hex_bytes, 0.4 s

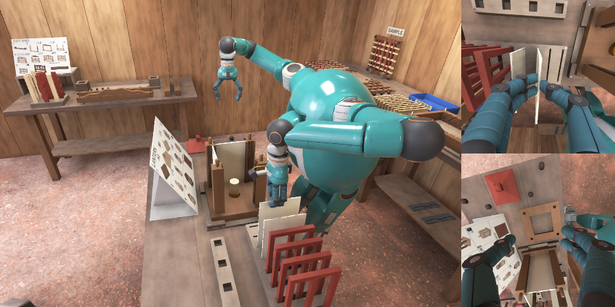R -15 475 1268, 0 100 -1, 100 0 5, 73, tips 0 -46 146, 12 45 146, -12 45 146. L 128 572 643, 0 100 0, -21 0 98, 0, tips 0 8 144, 12 -6 146, -12 -6 146. Base. Camera 766, 0 53 85, 100 1 0

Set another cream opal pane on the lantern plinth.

8008008008008008006A58008008008008008008008008008518BA4877CC7ECA77FFF800800800800800800800800800800800800
